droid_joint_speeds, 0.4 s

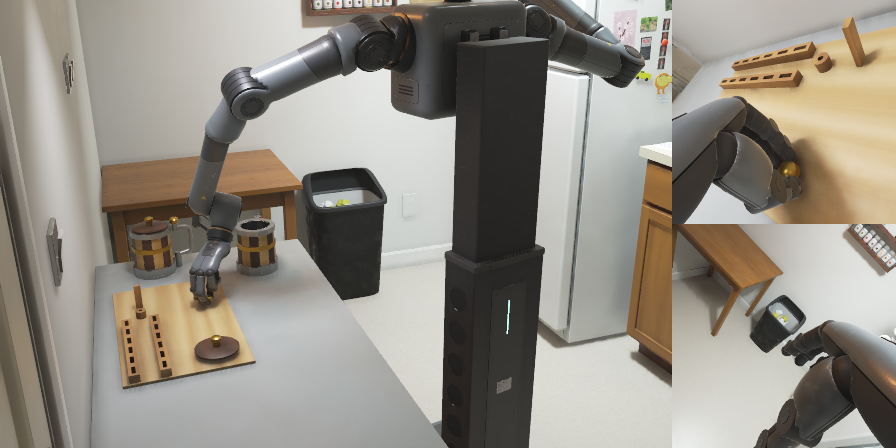R joints -29 61 57 134 80 -89 13, 374 -478 1342, 0 0 -100, 100 0 0, 96, tips 17 -13 122, 29 106 123, 6 107 125, -18 107 121. L joints 24 74 -81 66 -114 59 -33, 257 587 846, 0 0 -100, 65 -76 0, 16, tips 17 -30 123, 25 -62 125, 6 -62 125, -13 -42 57. Torso joints 892. Base. Camera -1296 1072 1603, 82 -45 -34, -49 -87 -3

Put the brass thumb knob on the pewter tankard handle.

[0.00, -0.01, 0.00, -0.01, 0.00, 0.00, -0.01, 0.00, 0.000, 0.000, 0.000, 0.000, 0.000, 0.000, 0.000, 0.000, 0.000, 0.000, 0.000, 0.000, 0.05, 0.26, 0.02, 0.34, 0.04, 0.12, 0.07, 0.99, 0.000, -0.002, -0.002, 0.000, 0.000, 0.000, 0.000, 0.004, -0.002, 0.000, 0.000, 0.000, 0.000, 0.000, 0.000, 0.000]
